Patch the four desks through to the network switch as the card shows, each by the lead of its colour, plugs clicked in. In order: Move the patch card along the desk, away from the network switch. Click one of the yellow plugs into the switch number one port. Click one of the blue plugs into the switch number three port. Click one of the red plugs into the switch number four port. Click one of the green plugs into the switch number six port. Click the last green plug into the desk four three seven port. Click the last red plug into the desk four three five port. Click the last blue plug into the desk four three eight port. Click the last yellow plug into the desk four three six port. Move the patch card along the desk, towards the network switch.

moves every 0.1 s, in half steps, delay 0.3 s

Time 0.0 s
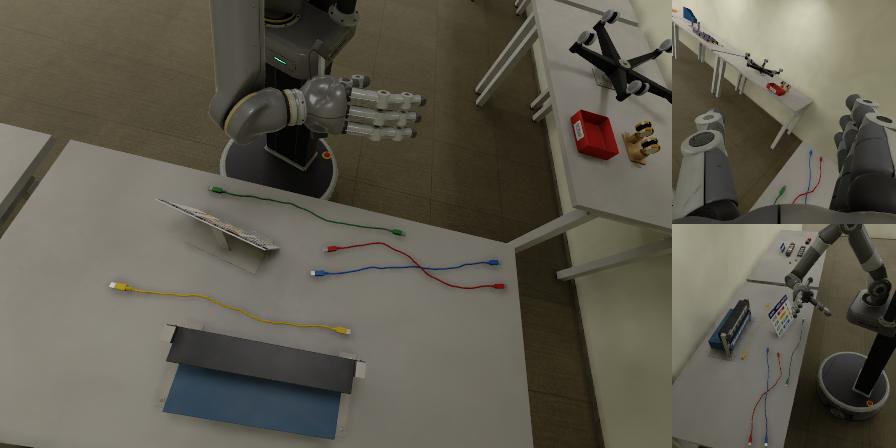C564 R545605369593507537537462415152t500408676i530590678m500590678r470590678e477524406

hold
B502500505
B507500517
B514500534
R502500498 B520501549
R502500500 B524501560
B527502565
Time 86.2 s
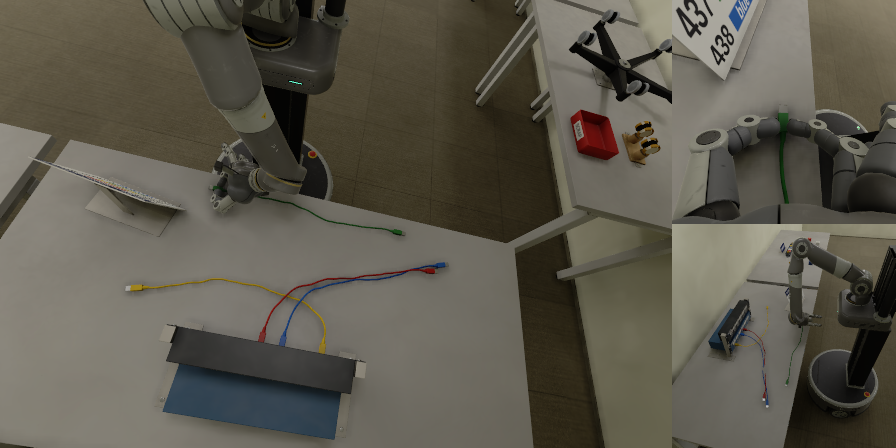C564 R451701363431569520518489598007t500483658i530622659m500513660r470622659e469560353

Ri500492505r500492505
Ri500492505r500492505
Ri500492505r500492505
Ri500492504r500492505
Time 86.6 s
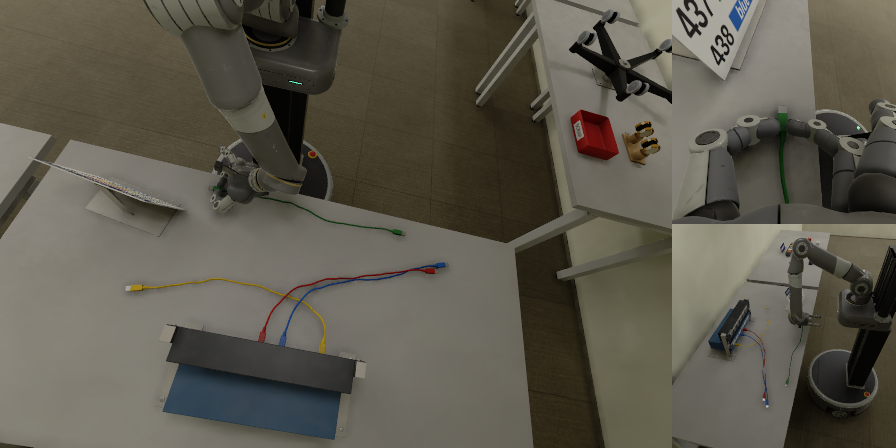C564 R451701363431569520518489598007t500483658i530612667m500513660r470613667e469559353

Rt500506497i500495502m500491495r500495503
Rt500502499i500502499m500497499r500501499
Rt500499500i500506497m500501500r500505497
Rt500498500m500502500
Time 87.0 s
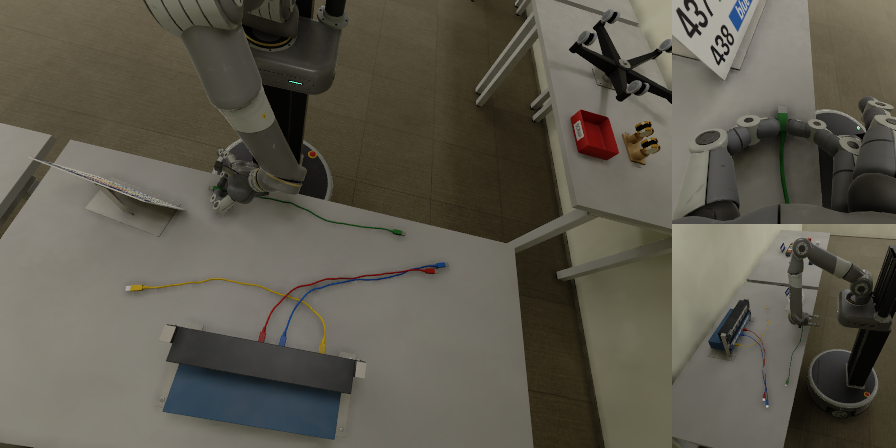C564 R451701363431569520518489598007t500483658i530604672m500513660r470604672e469559353

Rt500496500m500503500
Rt500495500m500504500
Rt500494500i500510494m500508500r500510494
Rt500496500i500512492m500506500r500514490
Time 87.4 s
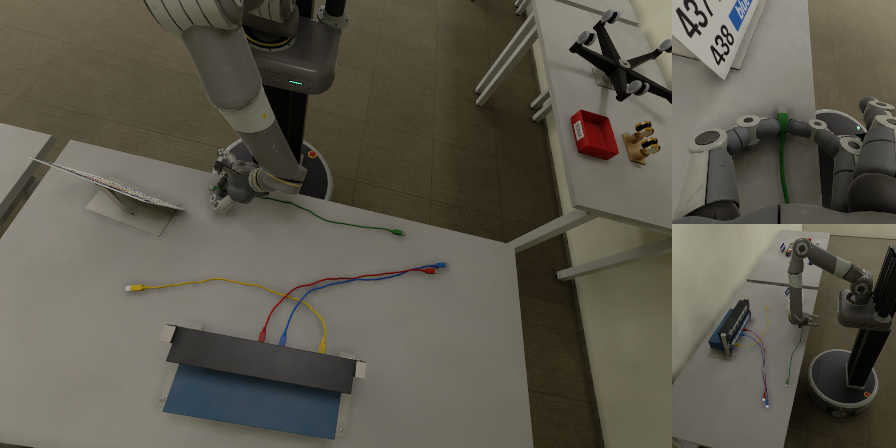C564 R451701363431569520518489598008t500482658i530604671m500514660r470604672e469559353

Rt500498500i500513491r500512491
Ri500511492r500509492
Ri500508494r500508493
hold
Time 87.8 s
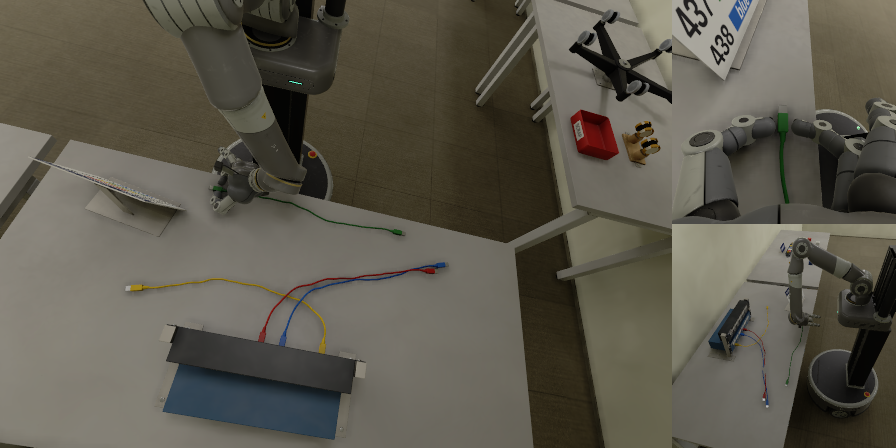C564 R451701363431569520518489598019t500477658i530610668m500519660r470612668e469560353

Ri500501499r500506494
Rr500503497
Rr500503497
Rt500504500i500502498m500496500r500506495
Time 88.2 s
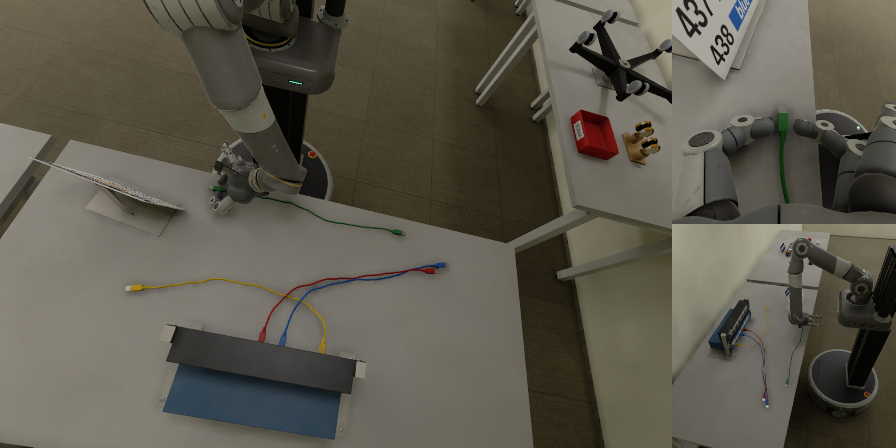C564 R451701363431569520518489598023t500476658i530624657m500522660r470619662e469560353

R500498502t500505500m500495500
R500498506m500495500
R500498504t500504500m500495500
Rm500495500
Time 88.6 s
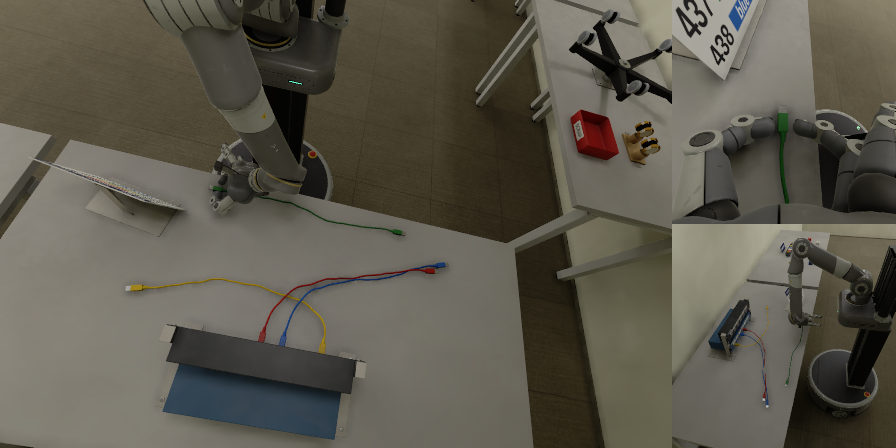C564 R451701363431569520518489598022t500476658i530622659m500521660r470619662e469560353

Rt500503500m500495500
Rt500504500m500495500
Rt500504500m500495500
Rt500502498i500502498m500495497r500499500
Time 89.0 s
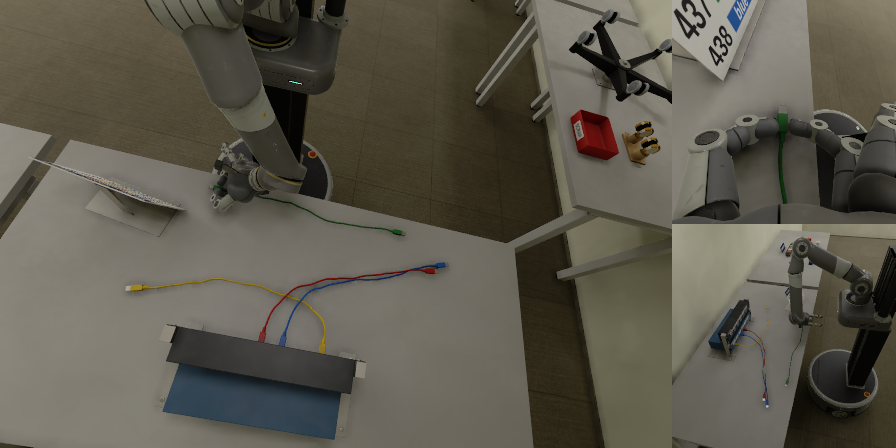C564 R451701364431569520518489598011t500481658i530622659m500515660r470624657e469559353

Rt500506495i500498501m500488492r500496503
Rt500510493i500495504m500481487r500493506
Rt500512492i500493506m500480486r500493506
Rt500509494i500493505m500485490r500493505
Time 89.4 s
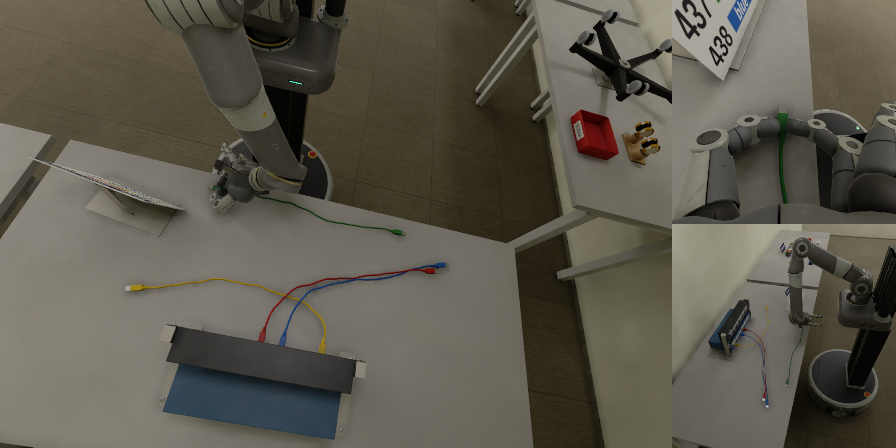C564 R451701364431569520518489598007t500483659i530622659m500513661r470624658e469559353

Rt500507496i500494504m500488493r500494504
Rr500496503
Ri500494504
hold
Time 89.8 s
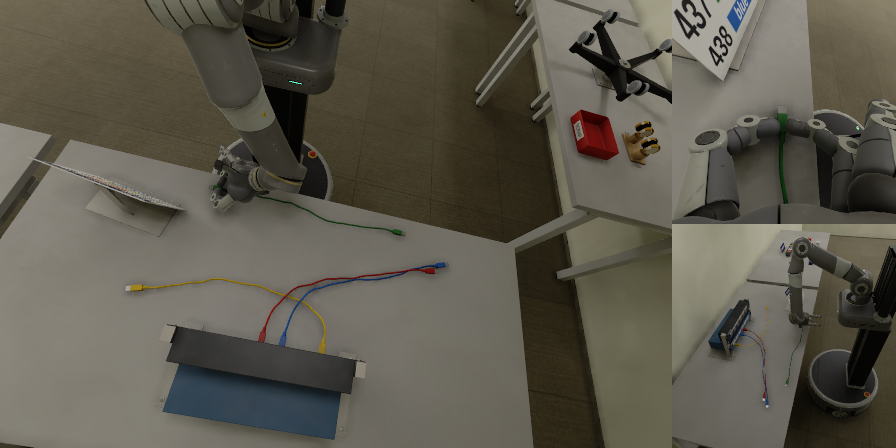C564 R451701364431569520518489598007t500482658i530612668m500512660r470611669e469559353

hold
Ri500510493r500506496
hold
Ri500510492r500506496
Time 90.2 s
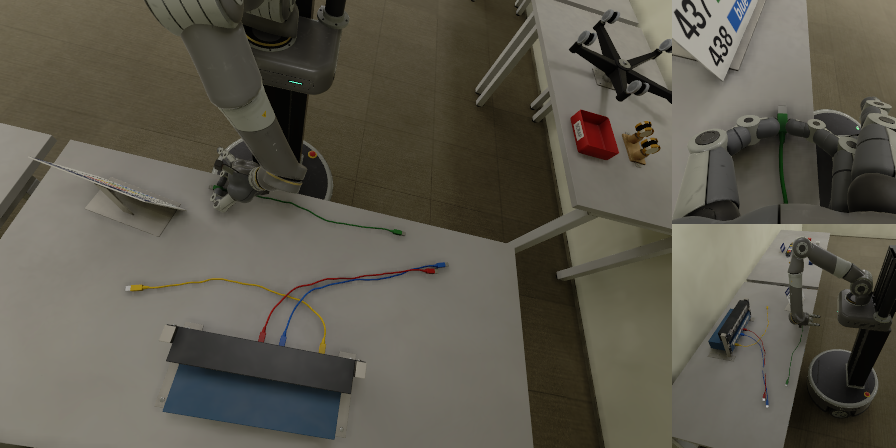C564 R451701364431569520518489598007t500482658i530606672m500512660r470608670e469559353

Ri500509493r500506496
Ri500510492r500506495
Ri500510492r500506495
Rr500506495
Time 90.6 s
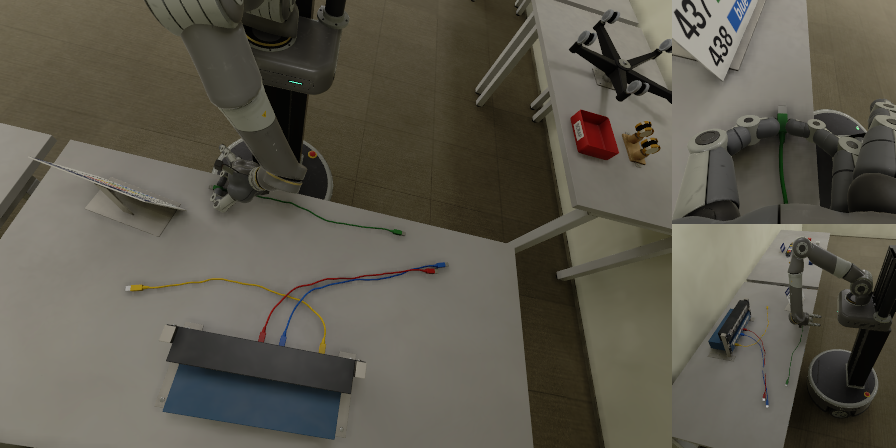C564 R451701364431569520518489598007t500482658i530615665m500512660r470612667e469559353

hold
hold
R502486494500496500500
R503472484500492500500
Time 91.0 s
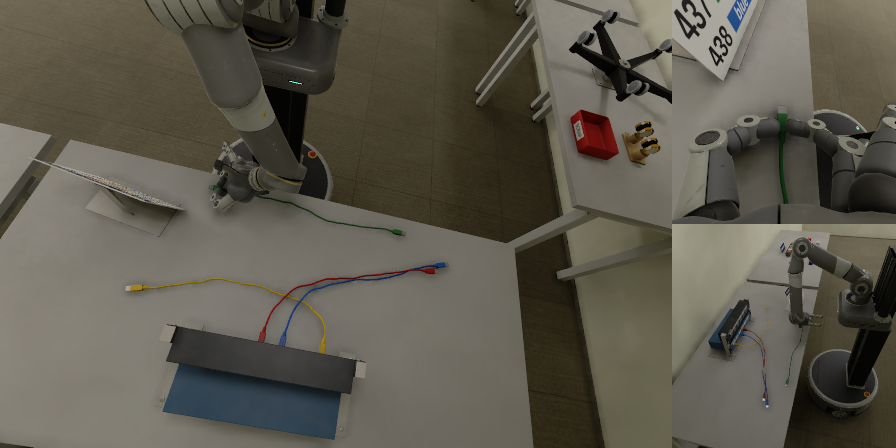C564 R451701364431569520518489598007t500482658i530625656m500512660r470617663e469559353

R506470472500484500500
R507476457498478500500e507482510
R511484443498472500500e506488506
R510488435498468500500e508492504
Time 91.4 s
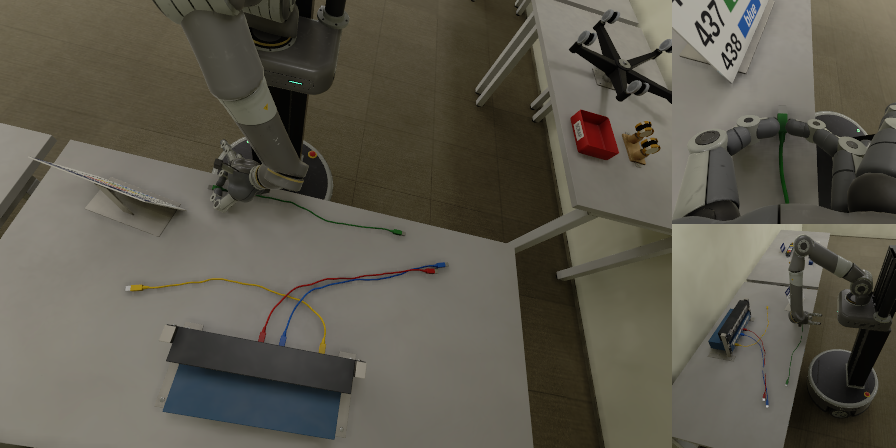C564 R452697361430569517513489599007t500482658i530626656m500512660r470619662e469556355

R512490433498466500500e508494504
R512492431498464500500e504496504
R512490427498464500500e498494504
R511488423496464498500e492490506
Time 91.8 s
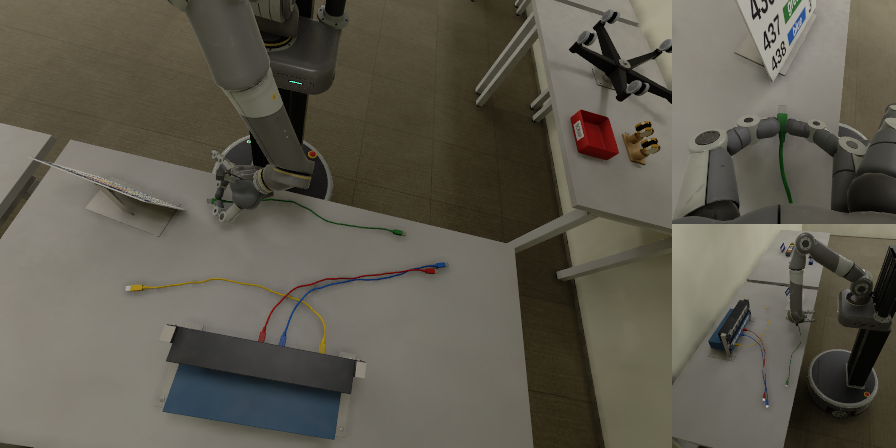C564 R454694348428569500491490599007t500482658i530626656m500512660r470619662e471553357

R509484421496464498500e486488509
R509482417498464498500e483486511
R509478413498466498500e477486511
R509474411496466498500e473486514
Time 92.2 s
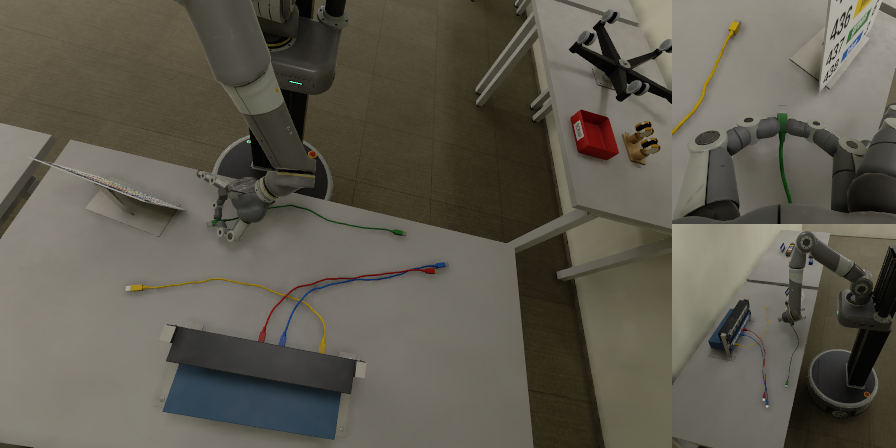C564 R457691331431570480465492593007t500482658i530626655m500512660r470619662e471552358

R507470409496464498500e471486518
R509472409498464498500e469486518
R511476415498464496500e469490514
R512482425498464496500e467494512
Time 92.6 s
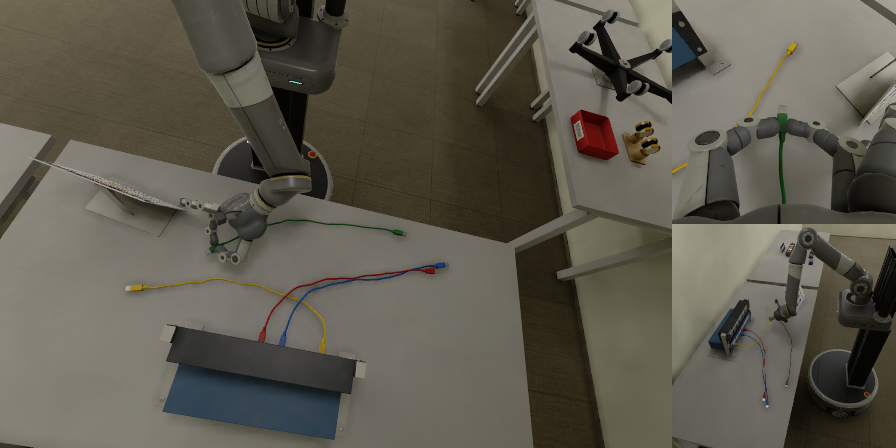C564 R459686311439570462441493581007t500482658i530626655m500512660r470619662e466549360

R514490437498464496500e467500510
R517498445498464496500e466506508
R517506455498464496500e464512506
R520512461498464496500e462516502
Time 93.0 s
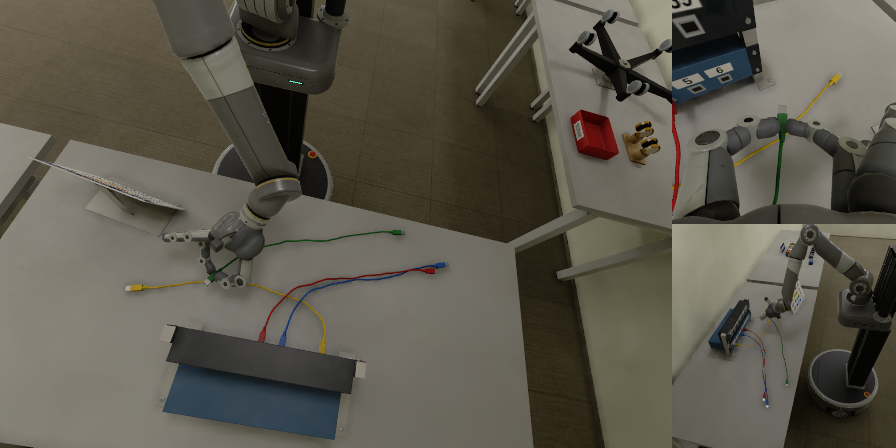C564 R462681293453570446422495562007t500482658i530626655m500512660r470619662e460547363

R520516465498466496500e462518500
R516518467500470496500e462522500
R512522465500474496500e468528496
R506522464500480498500
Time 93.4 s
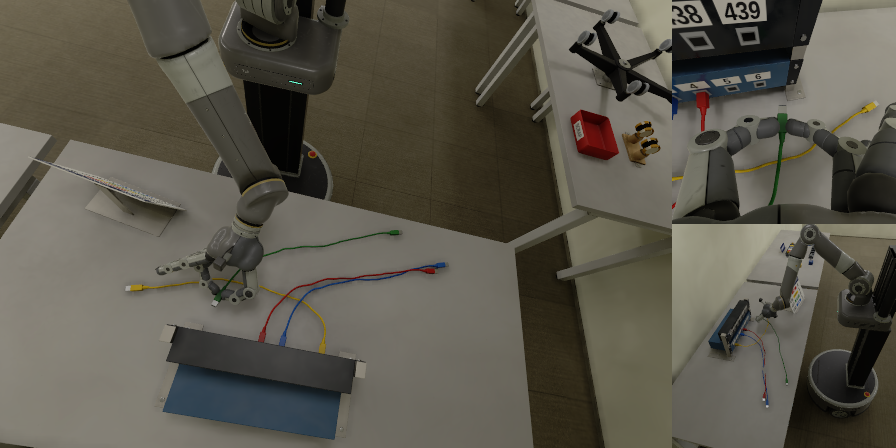C564 R467683283470570435408497539007t500482658i530626655m500512660r470619662e453549364

R502522468500488498500
R499518476500494498500
R497510488
hold
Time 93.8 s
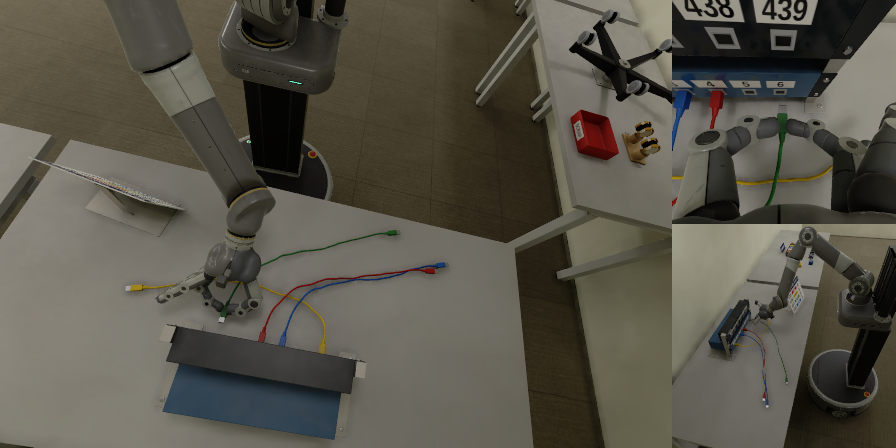C564 R470687274483570431403498522007t500482658i530626655m500512660r470619662e447554362

R500500500
hold
hold
R500500496
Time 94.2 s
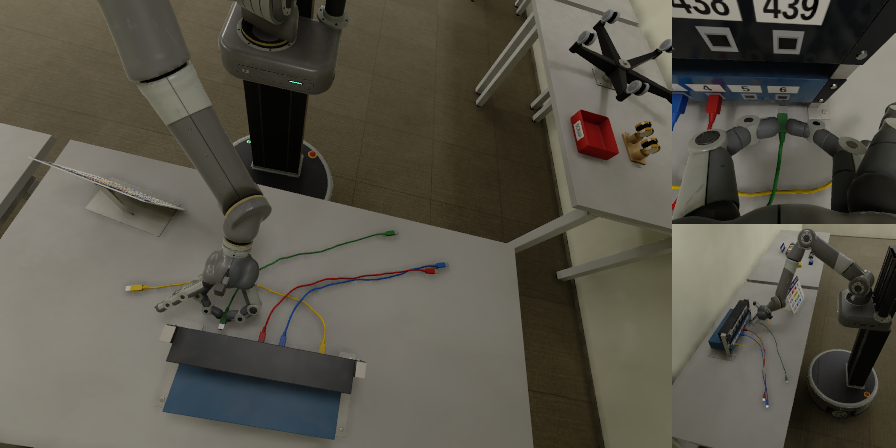C564 R470689272484571431402498521007t500482658i530626655m500512660r470619662e446557361

R498500492
R497500490
R497500490
R499500490
R497500490
R497500490
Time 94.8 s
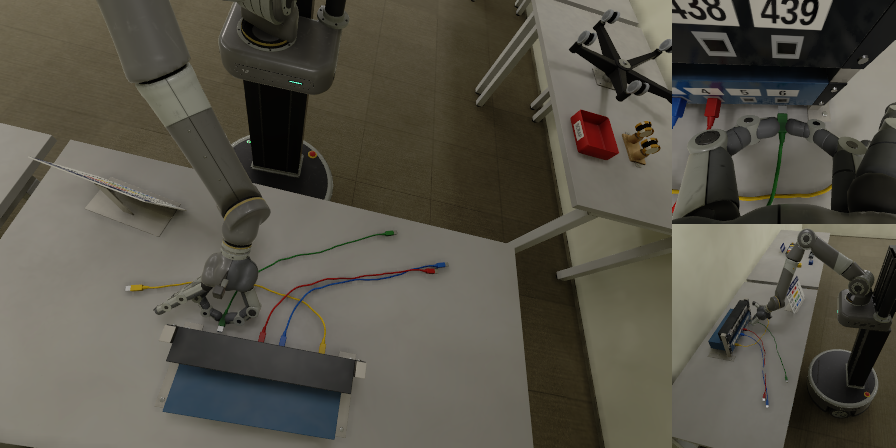C564 R469689270484571431402498521007t500482658i530626655m500512660r470619662e446558361

R497500490
R497498490
R497498488
hold
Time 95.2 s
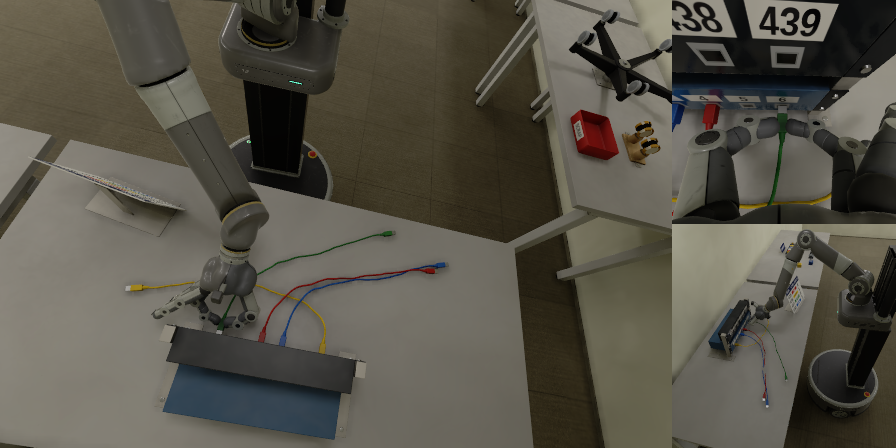C564 R469689268484571431402498521006t500482658i530626655m500512660r470619662e447558360

hold
hold
Rt500504500m500490497r500505495
Rt500507508m500492500
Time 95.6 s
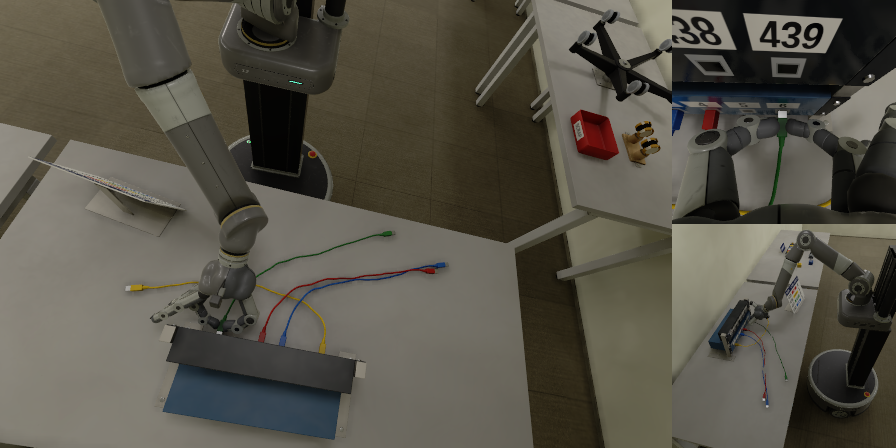C564 R469689266484571431402498521006t500482658i530626655m500512660r470619662e447559360

Rm500492499r500506495
Rt500508505m500493499
Rt500508501m500491497
Rt500505502m500497500r500505495
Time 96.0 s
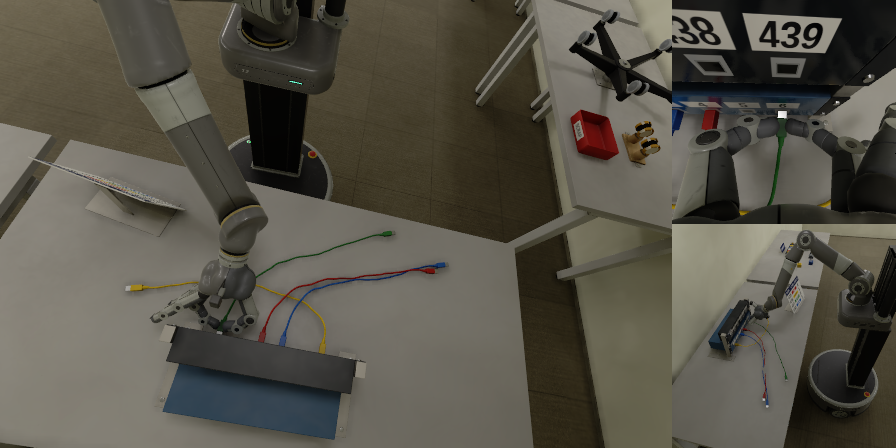C564 R469689266484571431402498521006t500482661i530626655m500511661r470619662e447559360

Rt500505503r500504496
Rt500505503r500504496
Rt500505503r500505496
Rt500505502
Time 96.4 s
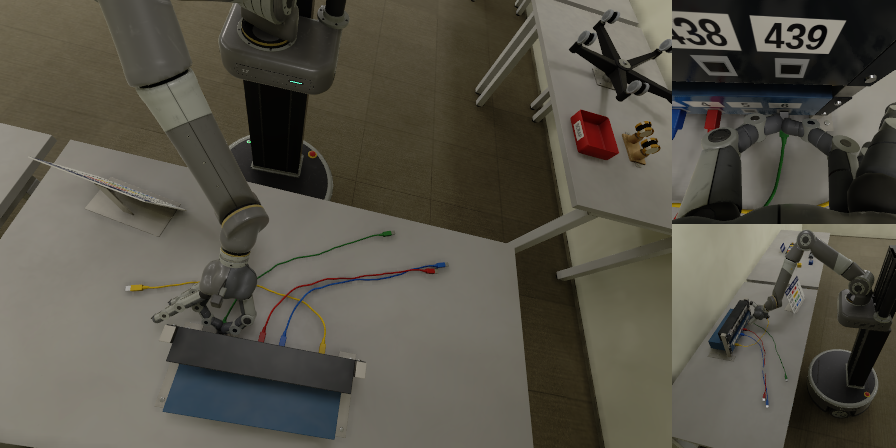C564 R469689267485571431402499520000t500487667i530626655m500506662r470623658e447558360

Rt500505502r500502498
Rt500505502
Rr500499501
hold
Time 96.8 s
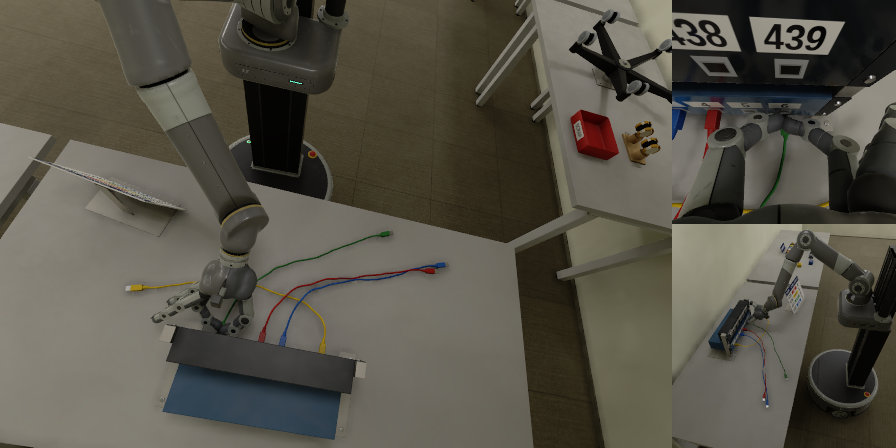C564 R469689267485570431402499520000t500489671i530626655m500507663r470626655e447558360

hold
Rt500503500
hold
hold
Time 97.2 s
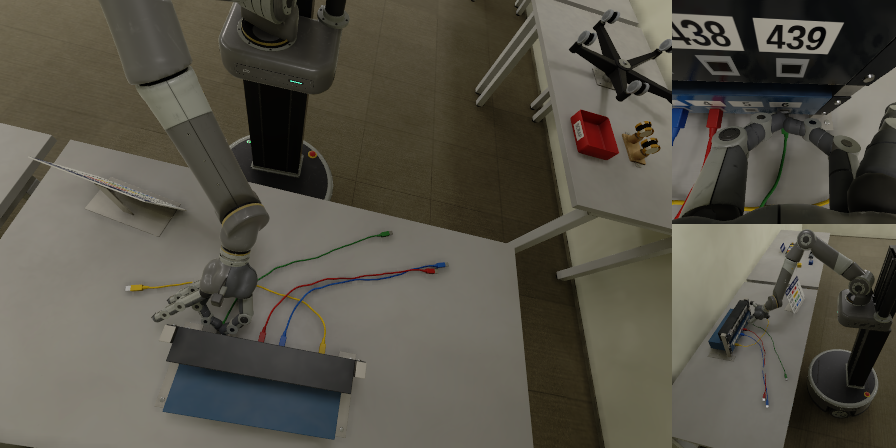C564 R470688267485570431402499520000t500491674i530626655m500509664r470626655e447558360

hold
hold
Rt500472503i500498502m500509494r500498502
R494506494t500465502i500495505m500505493r500494505
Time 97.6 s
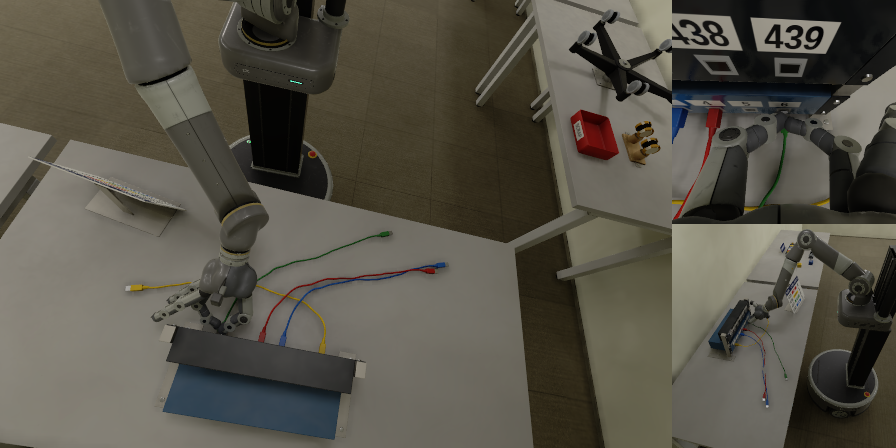C564 R469688267485570431402499520000t500493673i530626655m500510665r470626656e447558360

R496504496t500471502i500493506m500500492r500493506
Rt500485500i500492507m500482493r500493506
R502498496t500495499i500493506m500494496r500492506
R502498498t500498500i500493505r500492506
R502494506t500495500i500497502m500511503r500492506
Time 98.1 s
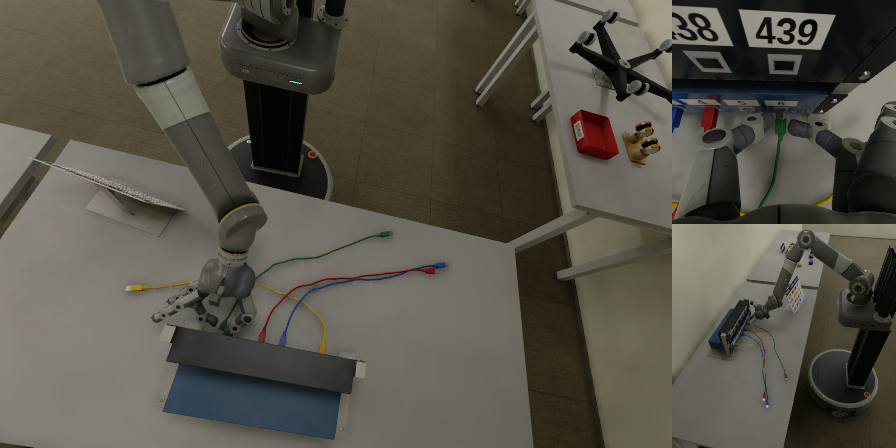C564 R468689267484571431402499521020t500471675i530622659m500514658r470621660e447558360

R503492516498500500500t500516486i500507494m500508506r500510492
R504494528496498500500t500511485i500511491m500513506
R504500538496498500500t500508486
R504504538494498502500
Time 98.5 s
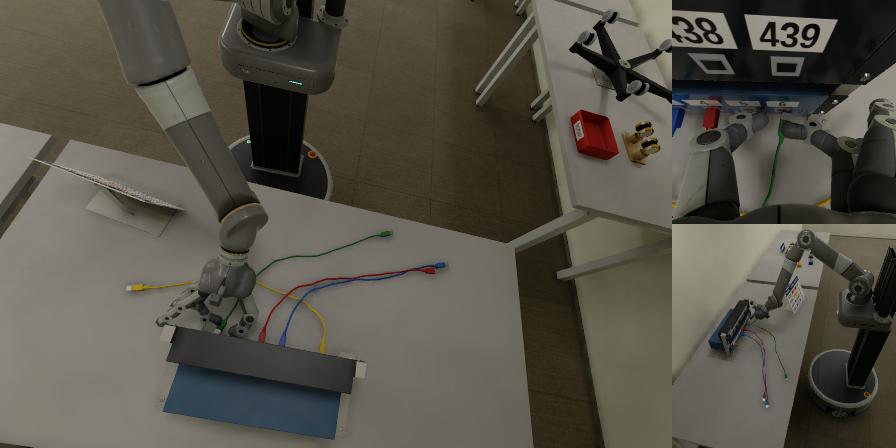C564 R469688267484571431402498521019t500466673i530614666m500508654r470613666e447557360

R506506534494496502500
R503506520t500499500
R500502506m500501500
hold
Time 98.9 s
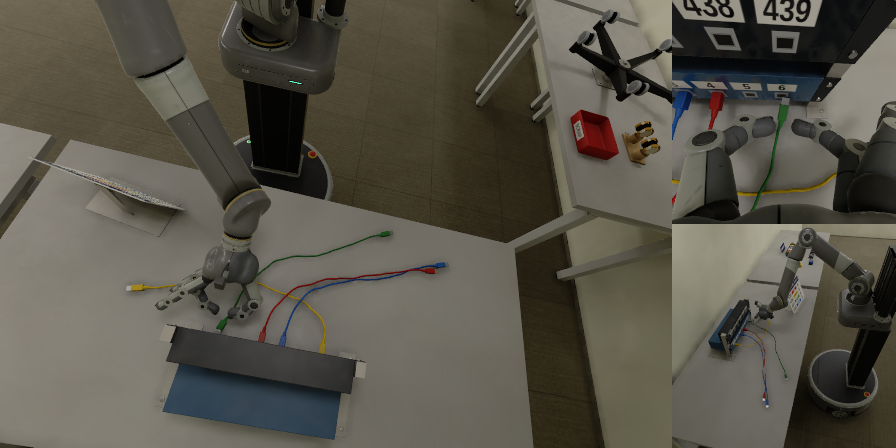C564 R470688275485568428402498519020t500477658i530624658m500520660r470624657e444557362

hold
R498500498496502500500
R498502496490504503500
R500502496486506503500
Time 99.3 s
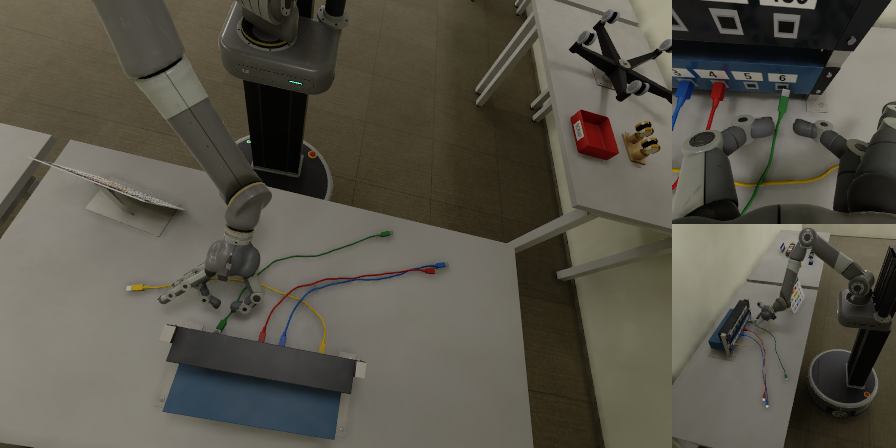C564 R470688277485567427402498518022t500476658i530624657m500521660r470624657e443557362

R500500494484506503500e487534489
R500502494480508505500
R498502492478510505500
R499502490476510505500
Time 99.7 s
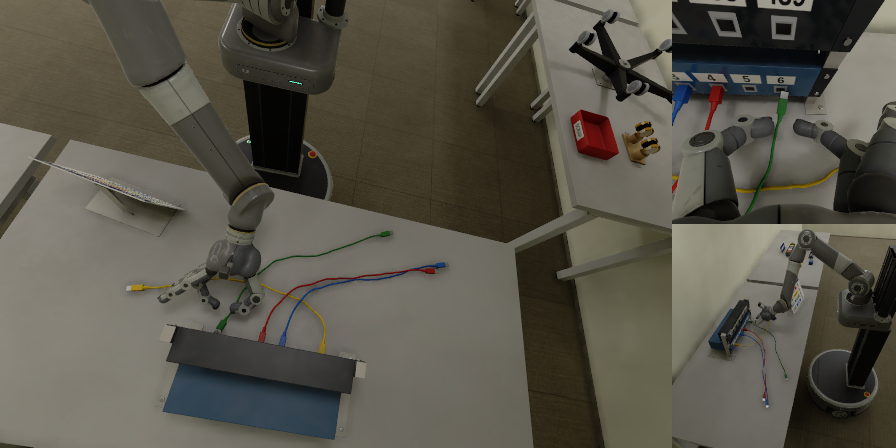C564 R470688276483562424402498521023t500476658i530624657m500522660r470624657e442560361

R499502490474510508500
R498504492476508507500
R498504492478508507500
R498504492480508507500
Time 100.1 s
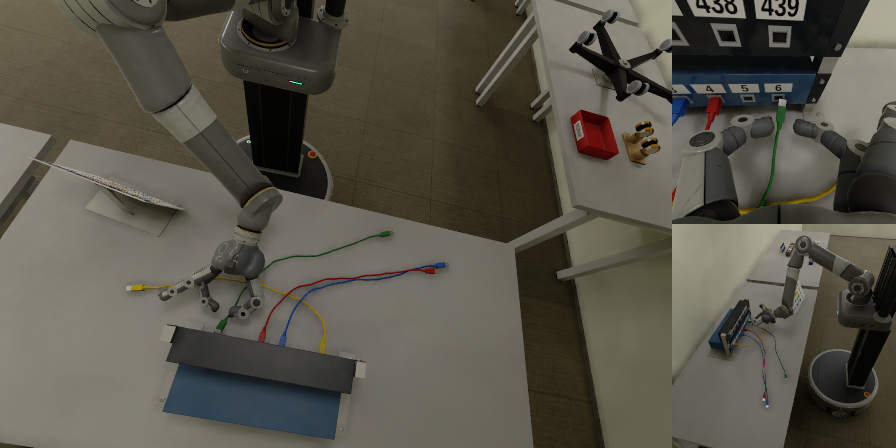C564 R469688274475549416404499527023t500476658i530624657m500522660r470624657e441570357

R500508492482508505500
R497516488488504503500
R495524486494502502500
R495522488
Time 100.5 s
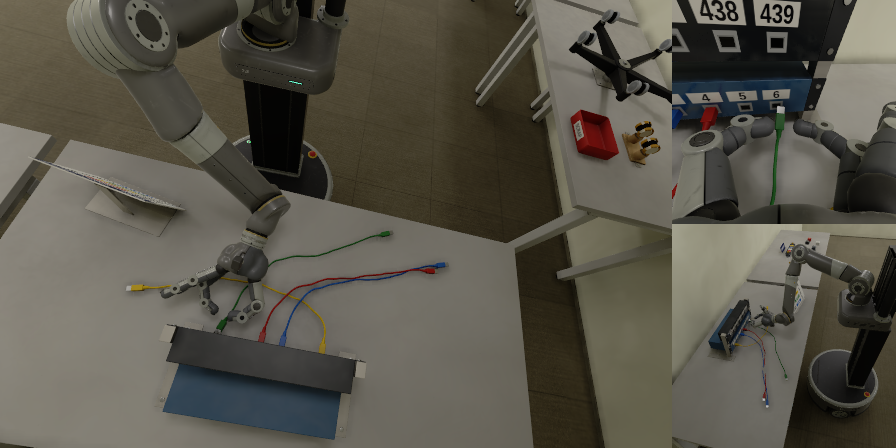C564 R469689273468534411406499534023t500476658i530624657m500522660r470624657e442581353

R497514490
R498508496
hold
R500500500
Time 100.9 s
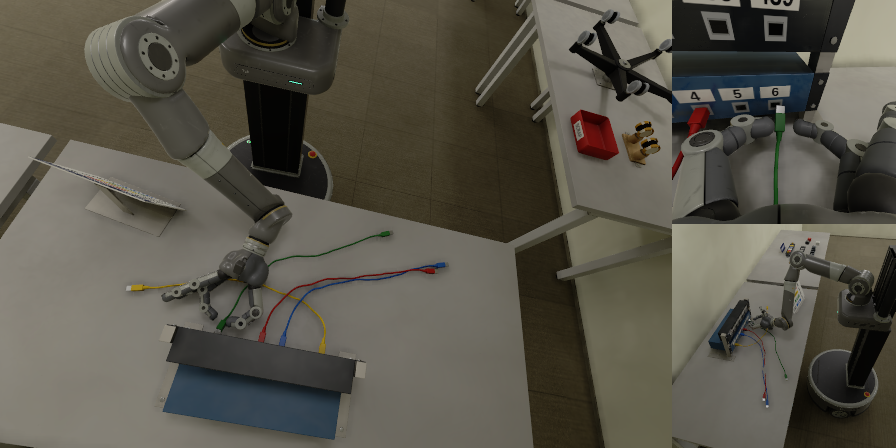C564 R468693270465528410407499536023t500476658i530624657m500522660r470624657e444589350

hold
hold
R504498502
R506496502
R506496502
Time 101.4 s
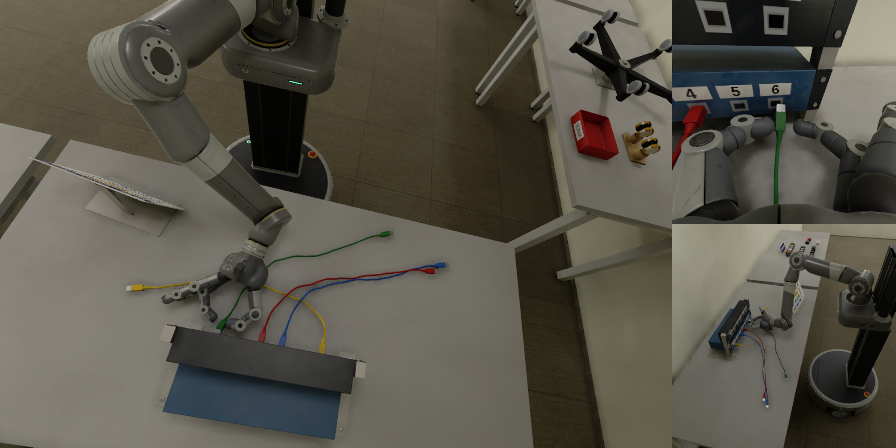C564 R468694269465528410407499536023t500476658i530624657m500522660r470624657e444590350

hold
hold
hold
Rt500506500m500495500
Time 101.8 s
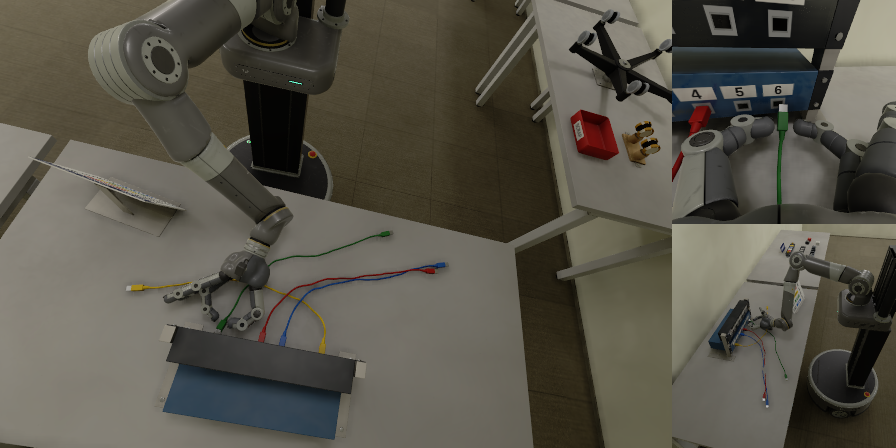C564 R469693269465528410407499536023t500476658i530624657m500522660r470624657e444590350

hold
Rm500495500
Rt500504500m500495500
Rt500503500m500495500
Rt500503500m500495500
Rt500504500m500495500
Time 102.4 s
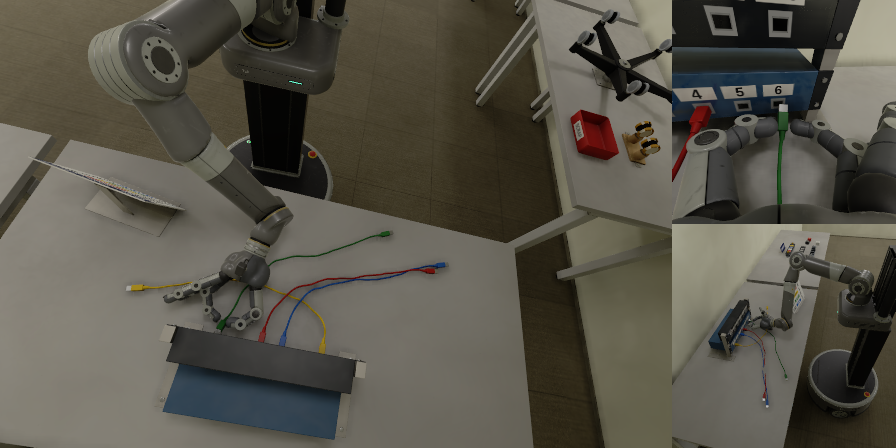C564 R469693269465528410407499536013t500481658i530624657m500517660r470624657e444590350

Rt500504499m500498499
Rt500505496i500498502m500490494r500497502
Rt500511492i500494505m500480487r500493506
Rt500516488i500493506m500473480r500493506
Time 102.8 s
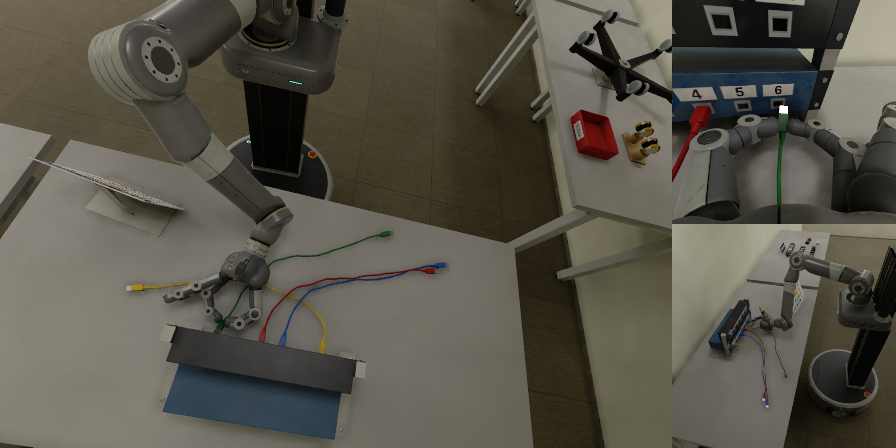C564 R469693269465528410407499536006t500483659i530624657m500513661r470624657e444590350

Rt500516489i500492506m500473481r500492506
Rt500517488i500492506m500472480r500492506
Ri500492506m500472481r500492506
Ri500492505r500492505
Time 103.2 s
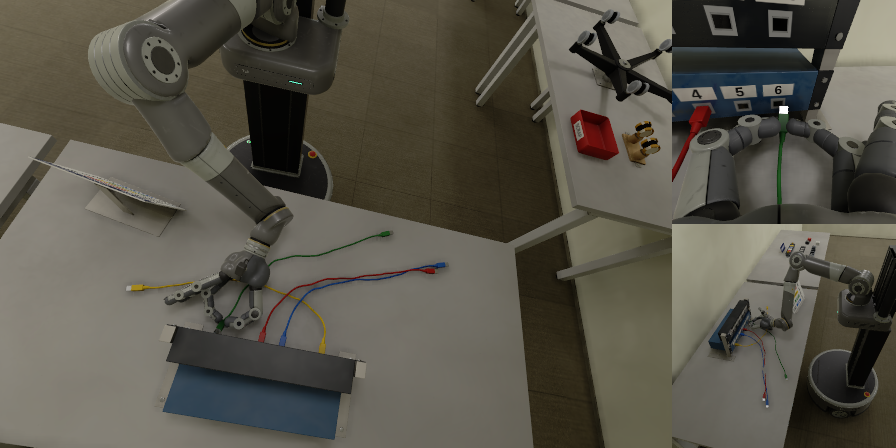C564 R469693269465528410407499536006t500484659i530620661m500513661r470619662e444590350

Rt500518488i500492505r500492505
Ri500492505r500492505
Ri500515489r500515489
Ri500515490r500515490
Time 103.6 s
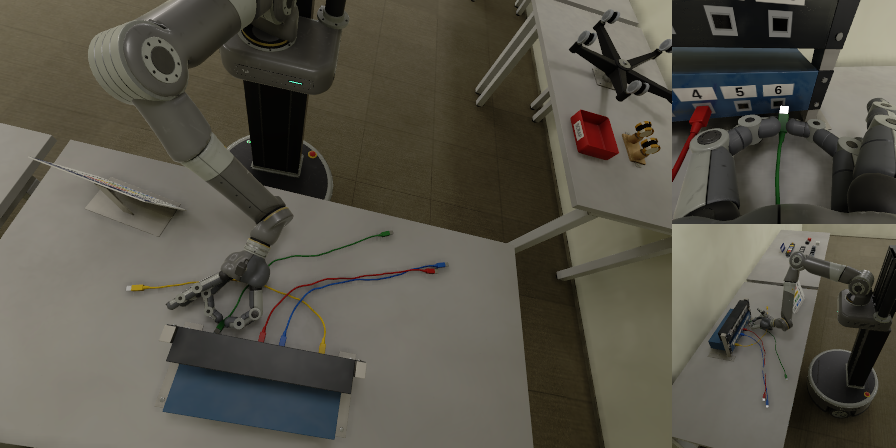C564 R469693269465528410407499536006t500483659i530611668m500513661r470610668e444590350

Ri500515489r500515489
Ri500510492r500510491
hold
hold
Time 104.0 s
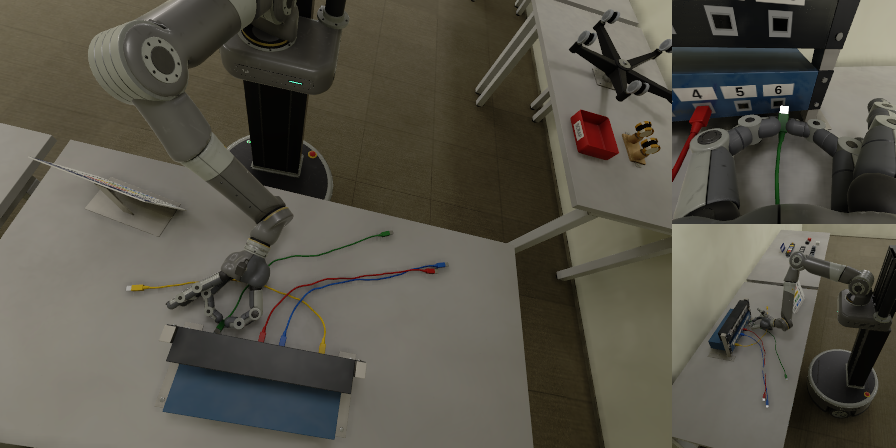C564 R469693269465528410407499536006t500483659i530612667m500512661r470612667e444590350

Ri500503497
hold
hold
hold
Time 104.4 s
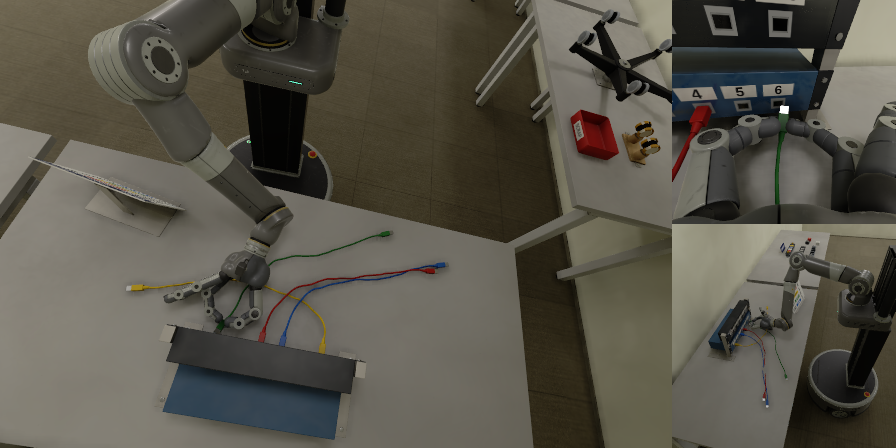C564 R469693269465528410407499536006t500483659i530624658m500512661r470625656e444590350

R501500512502500500500
R503498522504498498500
R505496518508494496500
R503494510514492493500
R500494504517490491500
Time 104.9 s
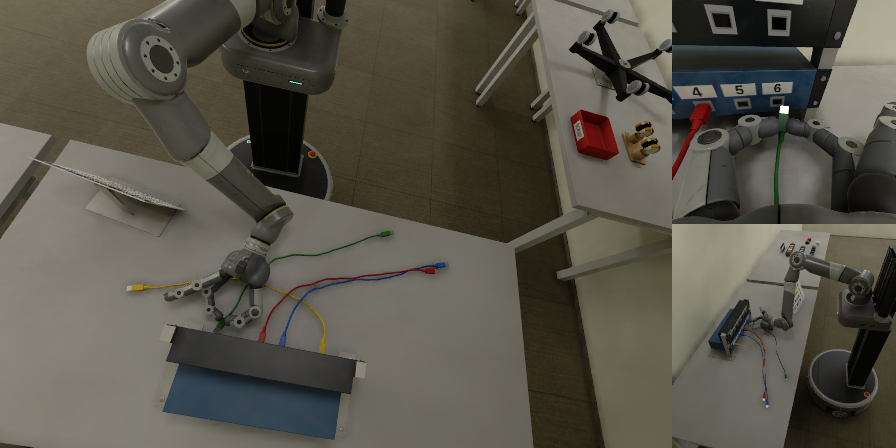C564 R469693271466529411407499536006t500483660i530624657m500512661r470626655e444590350

R498492502519490489500
R498490502523488489500
R500490502525486488500
R500490500523486491500
